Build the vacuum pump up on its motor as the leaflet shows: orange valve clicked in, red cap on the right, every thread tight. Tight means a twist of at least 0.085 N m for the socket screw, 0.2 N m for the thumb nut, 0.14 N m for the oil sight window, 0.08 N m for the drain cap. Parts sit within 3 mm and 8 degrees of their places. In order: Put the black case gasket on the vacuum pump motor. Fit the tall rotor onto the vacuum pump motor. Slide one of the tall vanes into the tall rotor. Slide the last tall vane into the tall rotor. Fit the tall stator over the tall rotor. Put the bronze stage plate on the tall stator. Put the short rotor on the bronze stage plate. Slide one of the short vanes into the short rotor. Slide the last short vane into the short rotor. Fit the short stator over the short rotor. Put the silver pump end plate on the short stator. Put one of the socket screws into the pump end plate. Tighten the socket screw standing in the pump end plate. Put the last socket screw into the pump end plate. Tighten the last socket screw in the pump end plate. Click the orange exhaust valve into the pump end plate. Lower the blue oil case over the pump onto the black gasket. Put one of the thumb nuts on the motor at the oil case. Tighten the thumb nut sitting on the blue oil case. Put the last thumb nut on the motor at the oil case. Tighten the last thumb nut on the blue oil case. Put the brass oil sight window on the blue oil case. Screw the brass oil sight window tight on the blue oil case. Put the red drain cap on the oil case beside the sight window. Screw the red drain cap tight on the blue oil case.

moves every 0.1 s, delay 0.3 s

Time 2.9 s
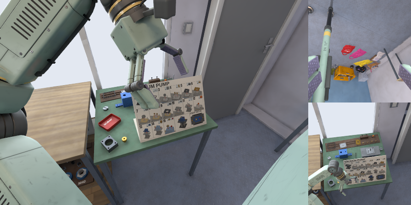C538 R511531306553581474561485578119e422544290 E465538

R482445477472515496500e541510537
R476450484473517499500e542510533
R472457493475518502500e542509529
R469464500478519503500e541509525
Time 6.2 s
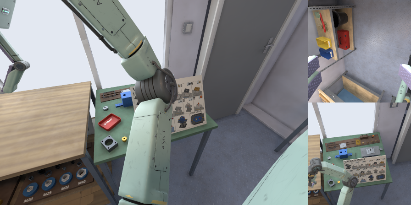C538 R424522293454583469578555530119e502545324 E465538

R518554542519491484500e523494490
R520545535515492485500e519495491
R519535527511493488500e515497493
R516526519507495491500e512498494
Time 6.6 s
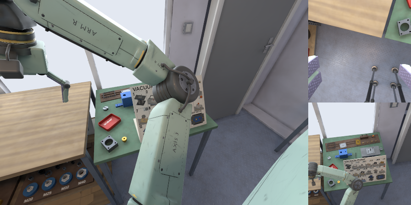C538 R426550313474597498581522554119e514542320 E465538

R511515511504497494500e507498496
R505507505e503498498
R501502501501499499500
R500500500
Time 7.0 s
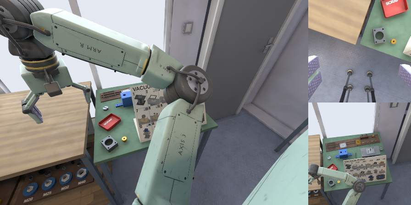C538 R433563323490599510578502563119e521541317 E465538

hold
hold
R500500500
B500498501
B499496501
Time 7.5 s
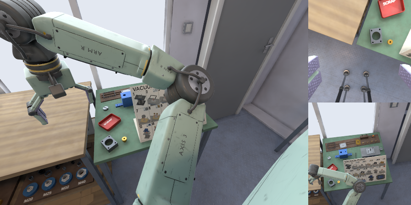C538 R433564324491599511577500564119e522541317 E465538

B499494502
B498493503
B498491504
B498489504
B498488504
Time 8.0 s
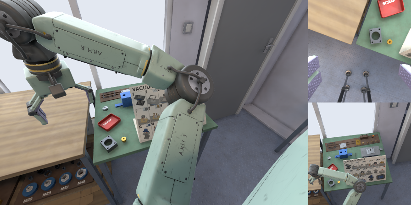C538 R433564324491599511577500564120e522541317 E465538

B498486505
B497484506
B497482507
B496481507
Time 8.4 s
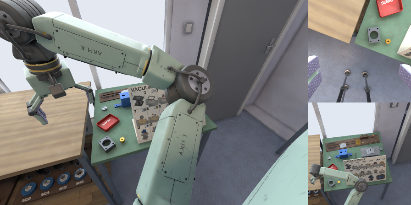C538 R433564324491599511577500564119e521541317 E465538

B496479508
B496478509
B496476509
B496474509
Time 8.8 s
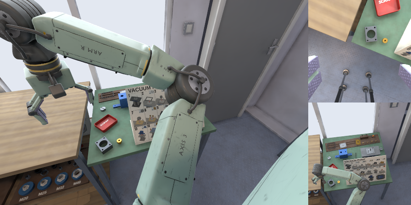C538 R433564324491599511577500564119e522541317 E465538

B495473510
B495471511
B495470512
B495469512
